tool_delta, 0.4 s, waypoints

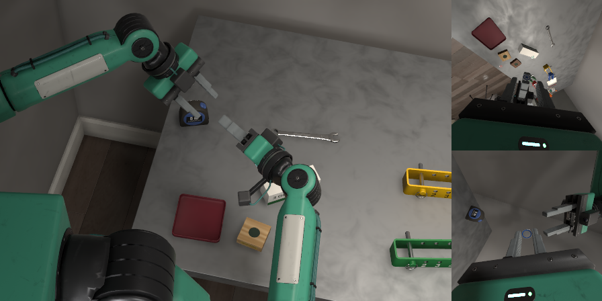R 63 1237 898, -66 9 75, -40 -89 -24, 23. L 10 1191 919, 59 80 -7, 64 -42 65, 42. Camera 1525, 4 83 56, 100 -5 0

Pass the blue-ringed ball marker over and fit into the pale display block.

R499511503493494503499 L498504499501498507500
